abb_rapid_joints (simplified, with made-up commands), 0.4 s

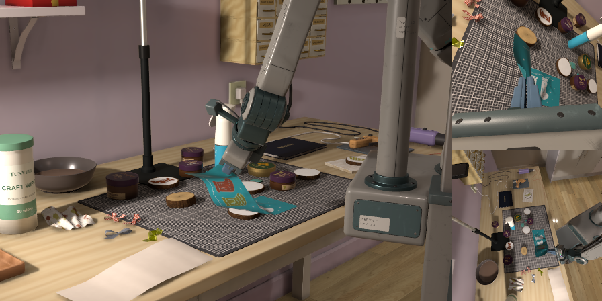R joints -104 38 5 124 82 -44 106, 54 496 141, 53 49 -69, 83 -12 55, 2. Torso joints 550. Camera -1199 56 516, 91 33 -25, 34 -94 1
MoveAbsJ [-103.8,38.1,4.8,124.4,82.3,-44.1,105.6], v10, fine, tool0;
g_MoveTo 1.6;
Set_torso [550.3];

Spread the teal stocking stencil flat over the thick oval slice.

MoveAbsJ [-98.5,30.0,3.4,129.5,76.5,-38.8,105.5], v150, fine, tool0;
g_MoveTo 4.2;
